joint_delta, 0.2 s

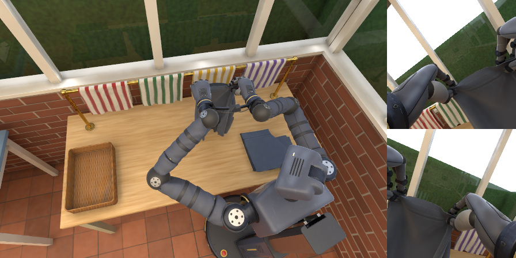R joints 96 13 -55 111 18 -114 78, 559 -26 501, 70 10 -71, 70 -32 64, 0, tips 15 37 125, 22 51 126, 9 54 128, -13 47 122, -28 49 109. L joints 102 42 -58 110 51 -73 53, 590 112 519, 63 -22 -75, -73 17 -66, 0, tips 15 -38 124, 21 -50 126, 9 -53 127, -13 -47 122, -28 -49 109. Torso joints 660. Base. Camera 40 445 1273, 44 -24 -87, -43 -90 3

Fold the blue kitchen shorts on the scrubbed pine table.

R502500501503500496500500t505537481i496476488m495486492r500501500l500501500 L502501501504500497502500t505467482i497522489m496514492r500500500l500500500 B464500500
